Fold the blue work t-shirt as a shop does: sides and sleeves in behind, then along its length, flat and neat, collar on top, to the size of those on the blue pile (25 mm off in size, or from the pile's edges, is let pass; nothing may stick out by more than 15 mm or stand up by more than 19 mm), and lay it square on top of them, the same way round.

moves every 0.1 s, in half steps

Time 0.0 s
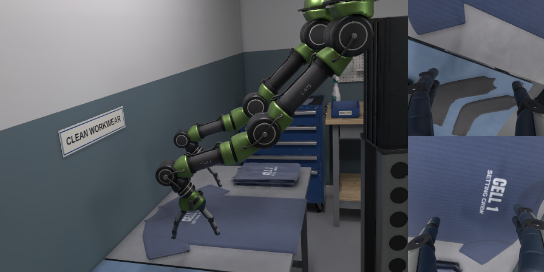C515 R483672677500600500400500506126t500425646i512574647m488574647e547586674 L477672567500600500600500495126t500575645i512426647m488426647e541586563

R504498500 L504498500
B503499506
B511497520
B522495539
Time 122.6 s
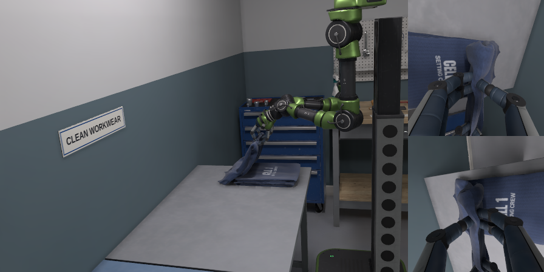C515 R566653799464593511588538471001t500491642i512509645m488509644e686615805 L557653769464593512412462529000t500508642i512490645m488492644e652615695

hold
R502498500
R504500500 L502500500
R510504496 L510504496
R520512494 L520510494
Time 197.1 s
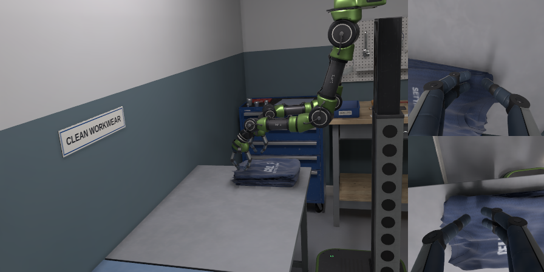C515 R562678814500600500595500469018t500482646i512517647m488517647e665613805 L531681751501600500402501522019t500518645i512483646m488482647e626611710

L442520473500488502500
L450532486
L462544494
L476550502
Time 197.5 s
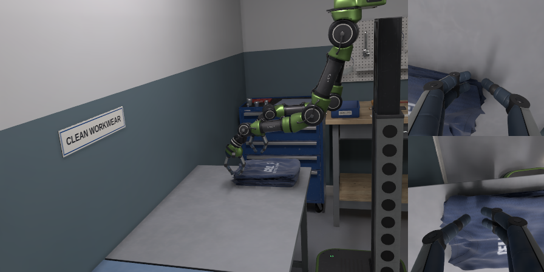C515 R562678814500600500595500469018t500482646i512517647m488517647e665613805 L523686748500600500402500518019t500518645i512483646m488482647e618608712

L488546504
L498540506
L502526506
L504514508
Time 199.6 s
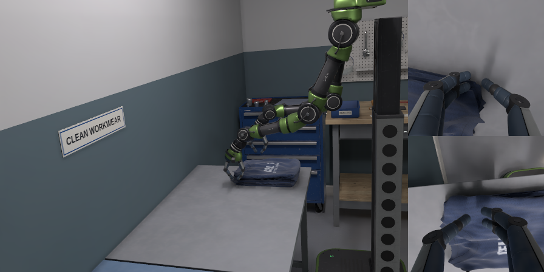C515 R562678814500600500595500469018t500482646i512517647m488517647e666613805 L522692750500600500402500518019t500518645i512483646m488482647e614607714

L500468480
L508458490
L516452498500502500500
L526454508500504500500
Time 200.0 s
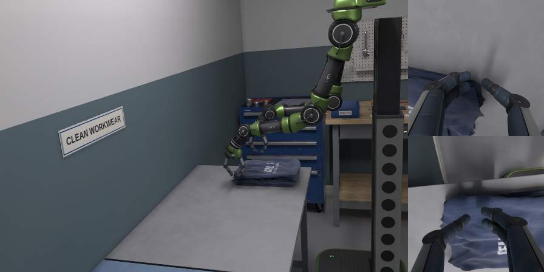C515 R562678814500600500595500469018t500482646i512517647m488517647e666613805 L523686748500600500402500518019t500518645i512483646m488482647e617608712

L536460516500506500500
L542464524500508500500
L546470524500508498500
L550478522500510498500
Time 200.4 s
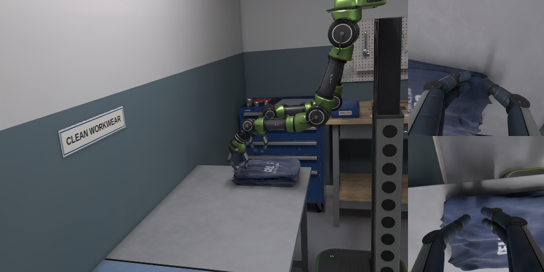C515 R562678814500600500595500469018t500482646i512517647m488517647e665613805 L529680752500600500402500522019t500518645i512483646m488482647e623610711

L552486521500510500500
L552492519500510500500
L552494519500508500500
L548496516500508500500
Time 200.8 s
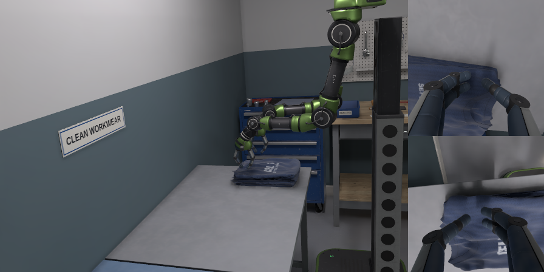C515 R562678814500600500595500469018t500482646i512517647m488517647e665613805 L536679755500600500404500527019t500518645i512483646m488482647e629612709

L544496514500508500500
L536498512
L530498510500506500500
L520498506
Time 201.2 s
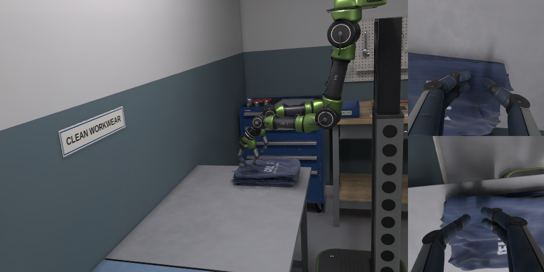C515 R562678814500600500595500469018t500482646i512517647m488517647e665613805 L543679757499600500405500530019t500518645i512483646m488482647e633613708

hold
hold
hold
R520500494 L520498494
R540500488 L540498488
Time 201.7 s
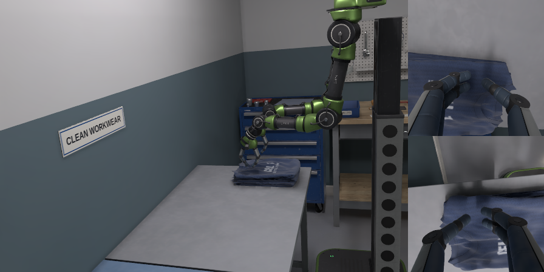C515 R563678814500600500595500469018t500482646i512517647m488517647e666613805 L544679757500600500405500531019t500518645i512483646m488482647e635613707

R566500479 L566498479
R584498473 L584498473
R598498467 L598496469
R604498465 L604496467
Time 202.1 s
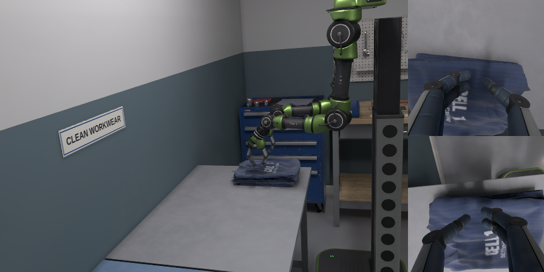C515 R572678810500600500595500469018t500482646i512517647m488517647e677615804 L553678754499600500405500531019t500518645i512483646m488482647e645615701

R602500465 L604498467
R598500467 L598498467
R586500471 L586498471
R572500477 L572498477
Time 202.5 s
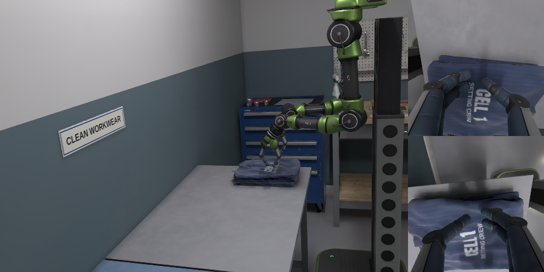C515 R590678804499600500595501469018t500482646i512517647m488517647e693614805 L571678748499600500405499531019t500518645i512483646m488482647e658614692

R546500484 L548498484
hold
hold
hold
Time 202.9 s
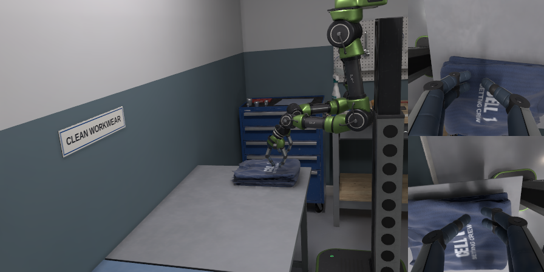C515 R595678802500600500595501469018t500482646i512517647m488517647e698613806 L577678747499600500405499531019t500518645i512483646m488482647e662613688

hold
R502498500
hold
R500500500500506500500
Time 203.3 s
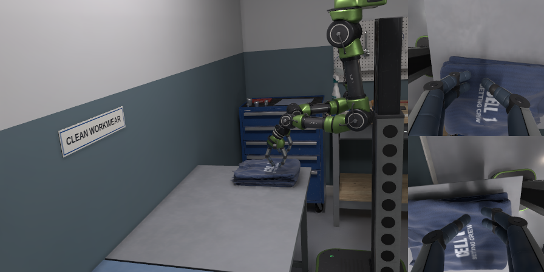C515 R595678802500600500595500469018t500482646i512517647m488517647e698613806 L577678747500600500405500531019t500518645i512483646m488482647e662613689

R496504500500514500500
R490510502500522500500
R486512502500528500500
R484516504500534500500
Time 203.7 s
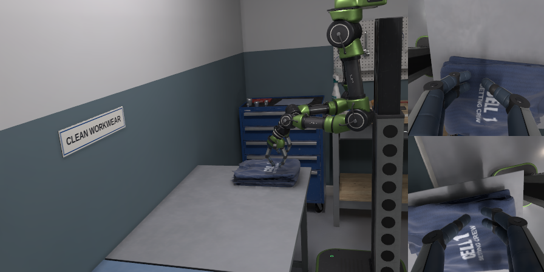C515 R594679803500600500591500458018t500482646i512517647m488517647e695614806 L577678747500600500405500531019t500518645i512483646m488482647e662613689

R482516504500538500500
R480518506502542500500
R478518506502542500500
R482522504502536500500
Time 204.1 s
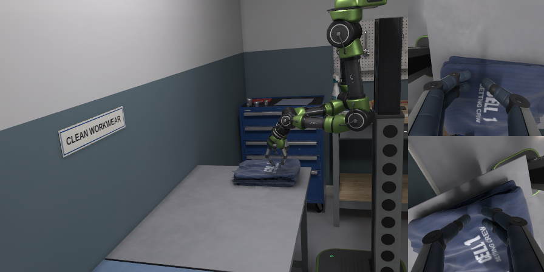C515 R590683804500600500579500439018t500482646i512517647m488517647e690614805 L577678747500600500405500531019t500518645i512483646m488482647e662613689

R486524504500526500500
R492528504500516500500
R496528504
R500528504
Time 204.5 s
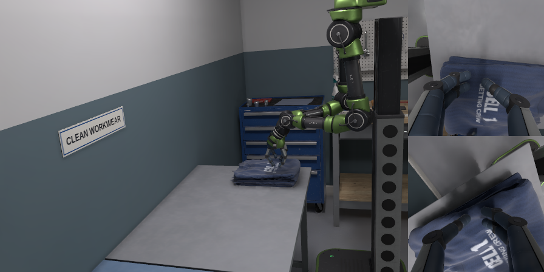C515 R589687804500600500573500432018t500482646i512517647m488517647e685615805 L577678747500600500405500531019t500518645i512483646m488482647e662613689

R502528504
R504526504
R502524504
R502520504
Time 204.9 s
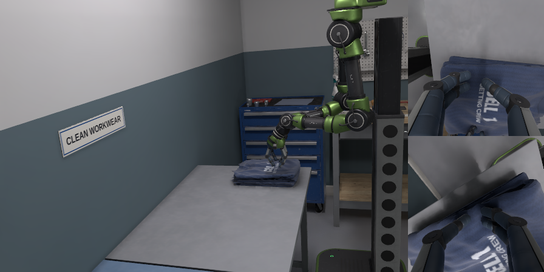C515 R589691805500600500573500432018t500482646i512517647m488517647e684615804 L577678747500600500405500531019t500518645i512483646m488482647e662613689

R502516502
R504512502
R504508500i500501500
hold
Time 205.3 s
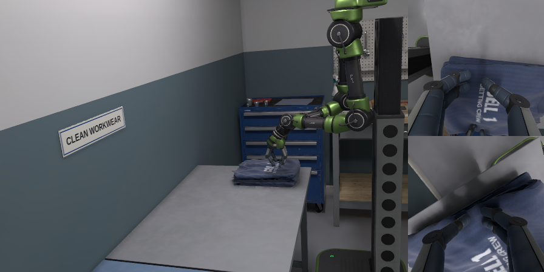C515 R589692805500600500573500432018t500482646i512517647m488518647e684615804 L577678746500600500405500531019t500518645i512483646m488482647e662613689

Rt500499500i500501500m500499500
Ri500501500
hold
Ri500501500
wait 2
R502500500
R502492498
R502482498i500502501
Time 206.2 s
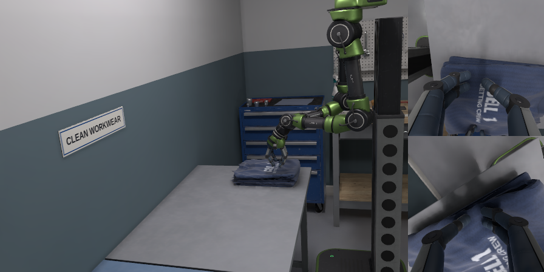C515 R589692805500600500573500432018t500481645i512517646m488517647e684615804 L577678747500600500405500531019t500518645i512483646m488482647e662613689

R502474498
R502466498
R502462498i500500501
R502462498i500499500
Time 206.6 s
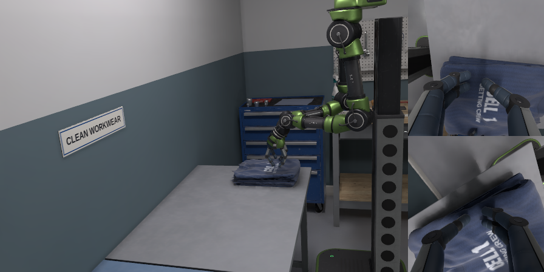C515 R589687805500600500573500432019t500481645i512518647m488517647e685615805 L577678747500600500405500531019t500518645i512483646m488482647e662613689

R502464500
R502468500
R502474500
R502482500
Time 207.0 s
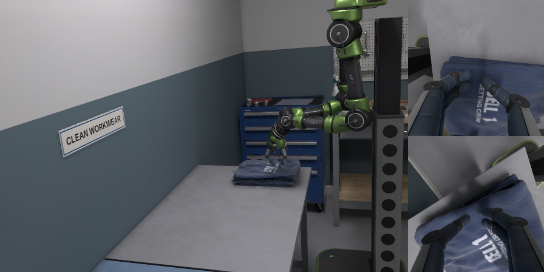C515 R589682805500600500573500432019t500481645i512518647m488517647e686615805 L577678747500600500405500531019t500518645i512483646m488482647e662613689

hold
hold
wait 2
R508498496
R514498494
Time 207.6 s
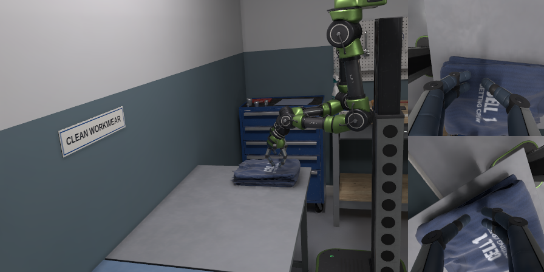C515 R589681805500600500573500432019t500481645i512518647m488517647e686615805 L577678747500600500405500531019t500518645i512483646m488482647e662613689

R520498490
R526500488
R530500486
R532498484
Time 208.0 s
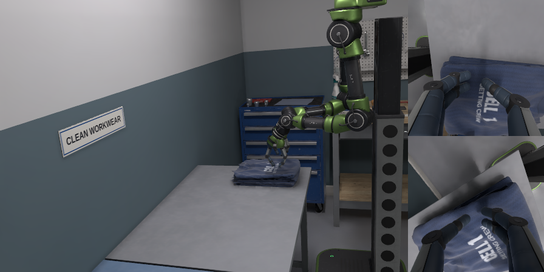C515 R592681803500600500573500432019t500481645i512518647m488517647e689614805 L577678747500600500405500531019t500518645i512483646m488482647e662613688

R534498482
R538500482
R538502482
R540504482
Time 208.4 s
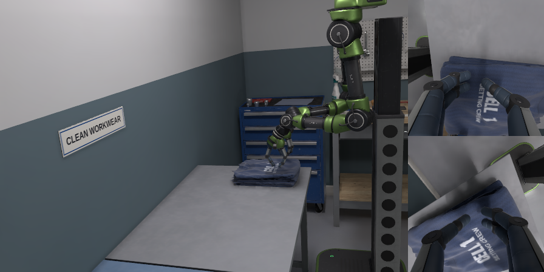C515 R597681800500600500573500432019t500481645i512518647m488517647e694614807 L577678747500600500405500531019t500518645i512483646m488482647e662613689

R540508482
R540514482
R532522486
R520530490
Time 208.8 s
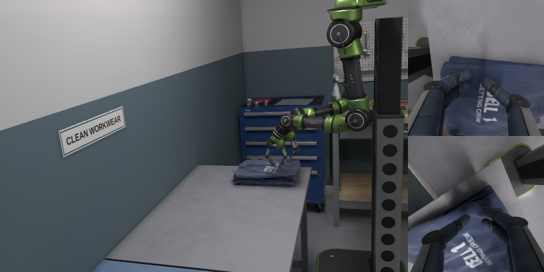C515 R603683798500600500573500432019t500481645i512518647m488517647e698613809 L577678747500600500405500531019t500518645i512483646m488482647e662613689

R512536498
R506536502
R504534504
R504530504
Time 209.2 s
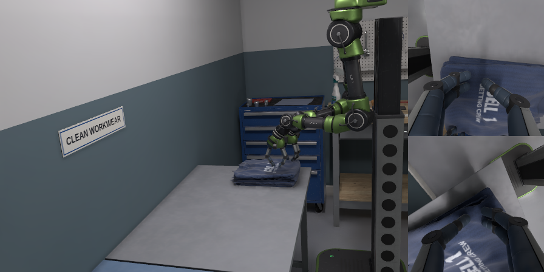C515 R605689798500600500573500432019t500481645i512518647m488517647e698613809 L577678747500600500405500531019t500518645i512483646m488482647e662613689

R504526502
R504522502
R502516502t500501500
hold
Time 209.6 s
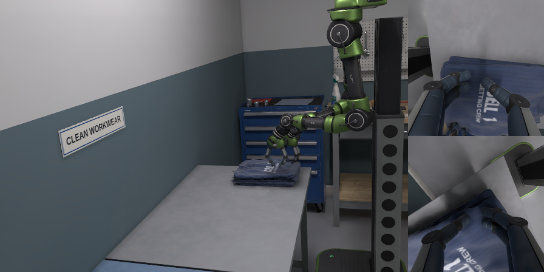C515 R605692798500600500573500432018t500481645i512517646m488517647e697613809 L577678747500600500405500531019t500518645i512483646m488482647e662613689

Rm500501500
hold
hold
R502500500
R502492498
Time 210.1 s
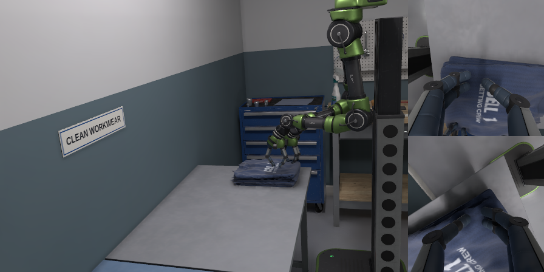C515 R605692798500600500573500432018t500482645i512517646m488517646e697613808 L577678746500600500405500531019t500518645i512483646m488482647e662613689

R502482498
R502472498
R502462498t500499500
R502458498
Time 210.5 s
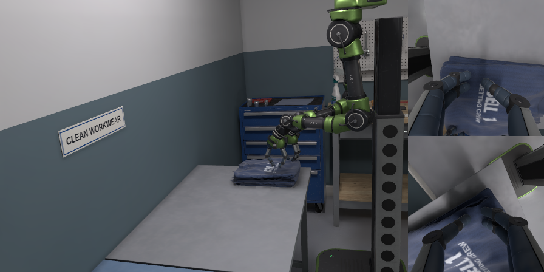C515 R605688798500600500573500432018t500482645i512517647m488517646e698613809 L577678747500600500405500531019t500518645i512483646m488482647e662613689

R502456498
R502458500
R500462500
R500470500
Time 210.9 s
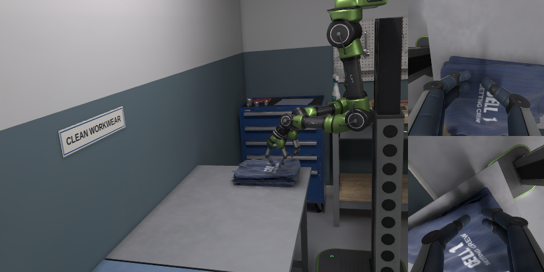C515 R605681798500600500573500432019t500481645i512517647m488517646e700613809 L577678747500600500405500531019t500518645i512483646m488482647e662613689

R500480500
hold
hold
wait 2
R502494498t500492500i500509500m500509500 L502494500500498500500t500509500i500491500m500492500
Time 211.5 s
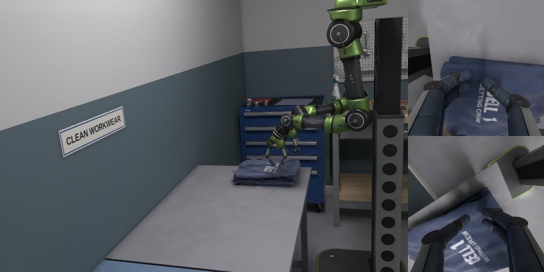C515 R605680798500600500573500432019t500481645i512517647m488517646e700613809 L577678747500600500405500531019t500518645i512483646m488482647e662613689

R502488498t500483500i500517500m500517500 L502490498500496500500t500517500i500483500m500483500
R502482500t500476500i500524500m500524500 L502484498500494500500t500524500i500476500m500476500
R502480500t500473500i500527500m500527500 L504480496500494500500t500527500i500473500m500473500
R504476500t500472500i500528500m500528500 L504476496500492500500t500528500i500472500m500472500
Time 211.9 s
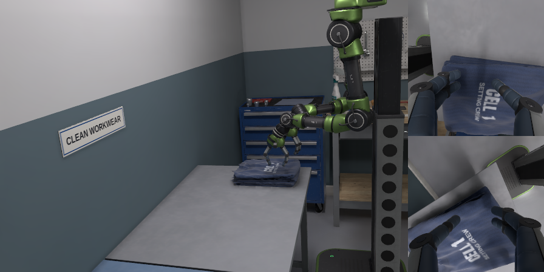C515 R605677798500600500573500432064t500459646i512539647m488540647e700613809 L577676746500600500404500529063t500541646i512461647m488461647e662613688

R504474500t500472500i500529500m500526500 L504474496500492500500t500528500i500474500m500471500
R504472500t500477500i500523500m500526499 L504470496500490500500t500523500i500478500m500478500
R504470500t500486500i500515499 L504468496500490500500t500514500i500486500m500485499
R504466502t500492499i500509499 L504466494500488500500t500508499i500489499m500491499
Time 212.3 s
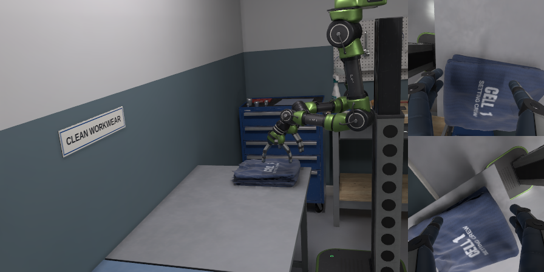C515 R605673798500600500573500432125t500429646i512570647m488571647e701613810 L578672746500600500403500524123t500571646i512432647m488431647e662613688

R504466502 L504466494500488500500
R506466504 L506466490500488500500
R510466506 L510468486500488500500
R514468512 L512470480500488500500t500501500
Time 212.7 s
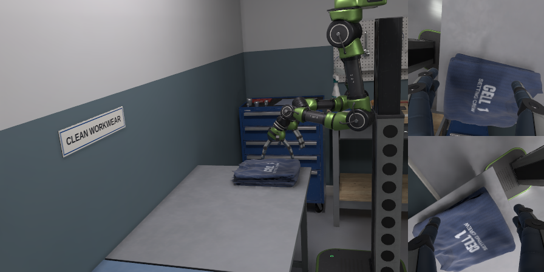C515 R606668799500600500573500432126t500426645i512575647m488574646e702612810 L578666745500600500402500517126t500574645i512426646m488426647e663613687

R518470516 L514472478500486500500
R520470518 L516472474500486500500
R522470518 L518474474500486500500
R522472518 L518474472500486500500
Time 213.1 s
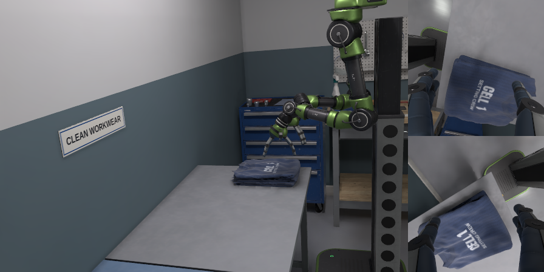C515 R608663801500600500573500432126t500425645i512575647m488574646e705612810 L580662741500600500400500510126t500575645i512425646m488426647e666612685

R522472520 L518474474500486500500
R522472520 L518474474500488500500
R522472518 L518474474500488500500
R520472518 L518474476500488500500
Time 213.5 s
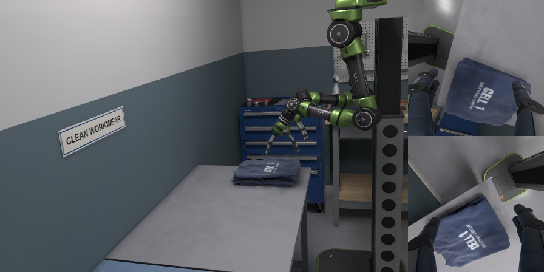C515 R611659804500600500573500432126t500425645i512575647m488574646e709610810 L583659737500600501400500503126t500575645i512425646m488426647e669611683

R518474516 L516476476498488500500
R518476518 L516478476498488500500
R518476516 L514478478500488500500
R518478516 L514478478500490500500
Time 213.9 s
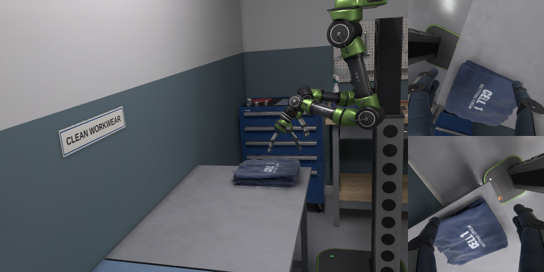C515 R614655807500600500573500432126t500425645i512575647m488574646e712610809 L586654733499600500400499496126t500575646i512425646m488426647e671611682

R516478514 L512480480500490500500
R516482514 L512482482500490500500
R514482512 L510484484500492500500
R512484510 L510486486500492498500
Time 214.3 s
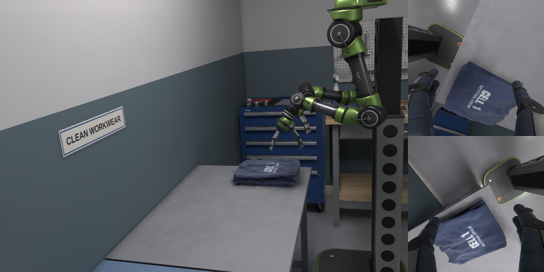C515 R617652809500600500573500432126t500425645i512575647m488574646e714609808 L587651730499600501400499491126t500575646i512425646m488426647e673610680

R510486508 L508488488
hold
L504496496500498500500
hold
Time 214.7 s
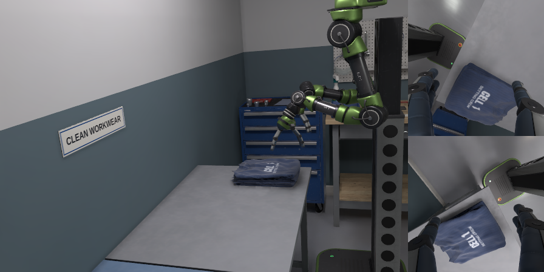C515 R618650810500600500573500432126t500425645i512575647m488574646e715608808 L588650729500600501401500488126t500575646i512425646m488426647e674610680

hold
hold
hold
hold
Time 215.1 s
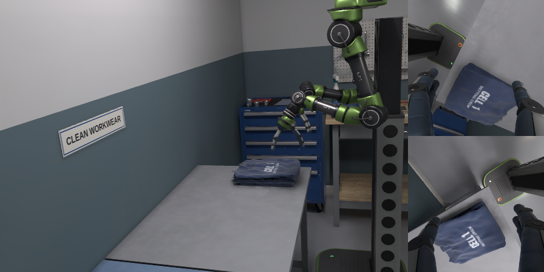C515 R618650811500600500573500432126t500425645i512575647m488574646e715608808 L588650729500600501401500488126t500575646i512425646m488426647e674609680

hold
hold
hold
hold
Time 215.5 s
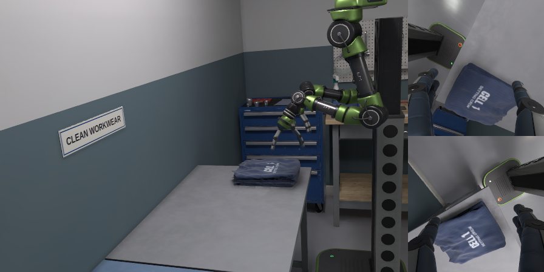C515 R618650811500600500573500432126t500425645i512575647m488574646e715608808 L588650729500600501401500488126t500575646i512425646m488426647e674609680

done
